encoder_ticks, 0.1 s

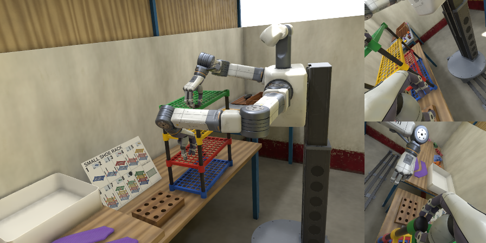R joints 103 -2 -76 88 81 -74 36, 447 211 512, 0 0 -100, 54 84 0, 26, tips 15 24 125, 24 66 126, 5 64 125, -10 43 56, -22 42 51. L joints 89 82 -87 87 127 -96 -95, 421 449 360, 0 0 -100, 22 97 0, 34, tips 15 -22 124, 24 -71 125, 6 -71 125, -10 -41 66, -21 -39 59. Torso joints 706. Base. Camera 50 1474 848, 33 -89 -30, -94 -32 -10
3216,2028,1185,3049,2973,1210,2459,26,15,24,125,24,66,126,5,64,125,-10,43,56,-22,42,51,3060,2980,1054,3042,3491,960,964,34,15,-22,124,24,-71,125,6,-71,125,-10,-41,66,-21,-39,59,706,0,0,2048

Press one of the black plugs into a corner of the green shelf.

3224,2028,1181,3046,2982,1215,2457,32,15,20,125,24,71,126,5,68,125,-11,43,56,-22,42,51,3060,2980,1054,3041,3491,960,964,34,15,-22,124,24,-71,125,6,-72,125,-10,-41,66,-21,-39,59,707,0,0,2048
